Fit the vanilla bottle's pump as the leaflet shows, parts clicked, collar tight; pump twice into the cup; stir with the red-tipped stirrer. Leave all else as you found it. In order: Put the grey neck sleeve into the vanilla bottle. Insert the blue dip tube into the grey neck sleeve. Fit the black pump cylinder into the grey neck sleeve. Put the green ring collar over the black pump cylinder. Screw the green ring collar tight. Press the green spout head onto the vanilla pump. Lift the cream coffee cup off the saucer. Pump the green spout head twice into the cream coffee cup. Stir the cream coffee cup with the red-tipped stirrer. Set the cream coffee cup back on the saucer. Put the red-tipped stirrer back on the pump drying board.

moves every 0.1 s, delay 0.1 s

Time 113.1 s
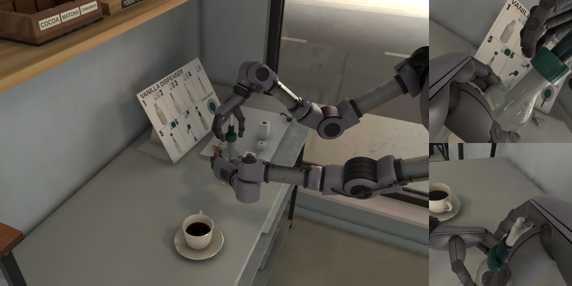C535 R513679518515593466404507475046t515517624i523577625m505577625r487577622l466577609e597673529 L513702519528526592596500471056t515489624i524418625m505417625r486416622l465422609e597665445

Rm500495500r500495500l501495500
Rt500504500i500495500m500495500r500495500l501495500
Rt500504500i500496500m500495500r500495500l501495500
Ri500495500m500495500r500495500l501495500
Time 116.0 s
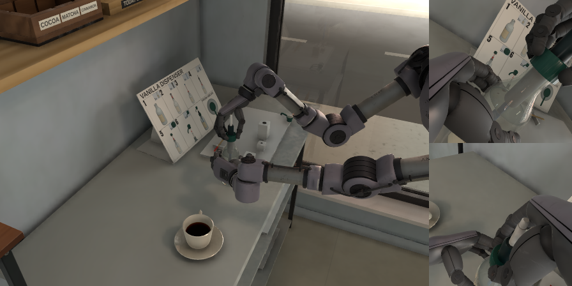C535 R513679517505593463400507503025t513527624i522561624m505571625r488565622l468565609e601677522 L513702519529526592595500470056t515488624i524418625m505416625r486416622l465422609e596664445

R500500500500512500500t508538483i499483494m500484495r501490496l501497500 Ll499501501
Ll499501501
Rt506536484i499486495m500484495r501489496l501496500 Ll499503500
Ll499502500
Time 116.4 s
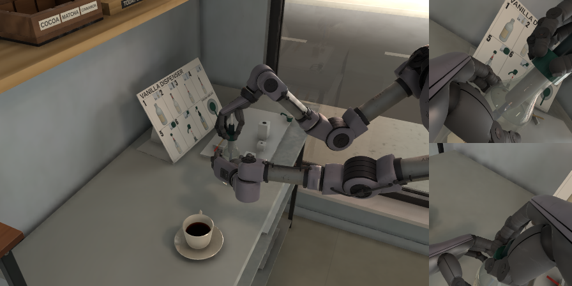C535 R512679517500593463401506515009t521537622i521553623m505567624r488566621l469562609e602678519 L513702520529526592595500470056t516489624i524418625m505417625r486416622l465422609e597665445

R500500500500500499500t498519492i500495498m500490497r501492498 Lt503458488l499502500
R501500500500499499500t498494503i500498499m500501500r500501500l500501500 Li498522496m500512498l499502500
R501500501500497499500t498487505i500499500m500504501r500503501l500502500 Ll499502500
R501500501500496499500t498487504i500498499m500504500r500504501l499503500 Lr500506499l499502500
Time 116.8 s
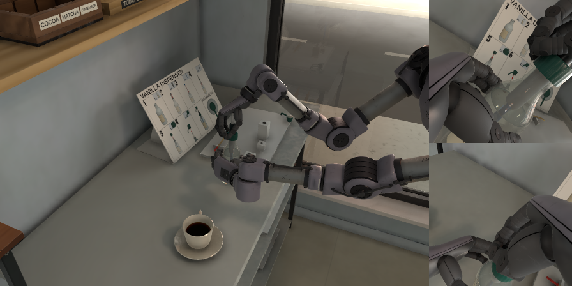C535 R512679517500593463401506515000t524548618i521556624m505565624r488564621l469561609e602678519 L513702520529526592595500470057t515490624i524420625m505418625r486417622l466423609e597665445

R501501501500496499500t497487504i500498499m500503500 Ll498502500
R501502500500496499500i500499499m500503500r500503500l500502500 Ll498502500
R501502501500495499500t496488503i500503500m500504501r500504500l499504500 Ll498501500
R501501502500491499500t493480504i501511501m500507500r499507500l498509500 Ll498501500
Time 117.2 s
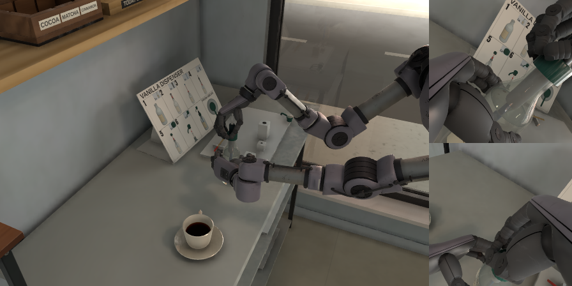C535 R512678517503593463401507509006t525542620i521555623m505569625r487568622l468564609e601677521 L513702520528526592596500470057t516490624i524419626m505418626r486417621l466423609e597666445

R502502503500486500500t490471504i502517502m500510500r499509500l498510500 Ll498501500
R502502504500484500500t487463503i502519502m500511500r499510500l497512500 Ll498501500
R501500503500484500500t489470499i501515501m500510501r499509500l498509500 Lm500513497l498502500
R500499502500484500500t498494500m500505500r500505500l499506500 Ll498501500
